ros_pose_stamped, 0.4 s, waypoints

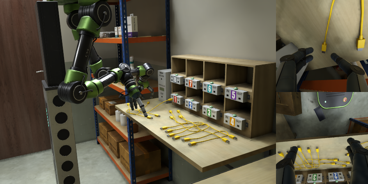R 288 -213 985, 26 0 -97, 0 100 0, 126, tips 0 -75 146, 12 74 147, -12 74 147. L 573 258 920, 32 9 -94, -74 64 -19, 46, tips 0 32 146, 12 -31 147, -12 -31 147. Base. Camera -244 -1393 1402, 40 89 -23, 91 -42 -5
right_pose: {position: {x: 0.2878, y: -0.2132, z: 0.9852}, orientation: {x: -0.001, y: 0.991, z: 0.001, w: 0.132}}
right_gripper: {position: 0.1261}
right_thumb: {thumb_x: 0.0000, thumb_y: -0.0749, thumb_z: 0.1456}
right_index: {index_x: 0.0115, index_y: 0.0737, index_z: 0.1467}
right_middle: {middle_x: -0.0115, middle_y: 0.0737, middle_z: 0.1467}
left_pose: {position: {x: 0.5734, y: 0.2578, z: 0.9195}, orientation: {x: -0.423, y: 0.890, z: -0.029, w: 0.169}}
left_gripper: {position: 0.0456}
left_thumb: {thumb_x: 0.0000, thumb_y: 0.0319, thumb_z: 0.1456}
left_index: {index_x: 0.0115, index_y: -0.0307, index_z: 0.1468}
left_middle: {middle_x: -0.0115, middle_y: -0.0309, middle_z: 0.1465}
base: {forward: 0.0000, left: 0.0000, turn_left: 0.000}

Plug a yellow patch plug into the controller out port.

right_pose: {position: {x: 0.2884, y: -0.2136, z: 0.9849}, orientation: {x: -0.001, y: 0.991, z: 0.001, w: 0.131}}
right_thumb: {thumb_x: 0.0000, thumb_y: -0.0748, thumb_z: 0.1456}
right_index: {index_x: 0.0115, index_y: 0.0736, index_z: 0.1468}
right_middle: {middle_x: -0.0115, middle_y: 0.0736, middle_z: 0.1468}
left_pose: {position: {x: 0.5761, y: 0.2588, z: 0.9160}, orientation: {x: -0.427, y: 0.891, z: -0.021, w: 0.155}}
left_gripper: {position: 0.0462}
left_thumb: {thumb_x: 0.0000, thumb_y: 0.0322, thumb_z: 0.1456}
left_index: {index_x: 0.0115, index_y: -0.0309, index_z: 0.1468}
left_middle: {middle_x: -0.0115, middle_y: -0.0311, middle_z: 0.1464}
base: {forward: 0.0001, left: 0.0000, turn_left: 0.000}
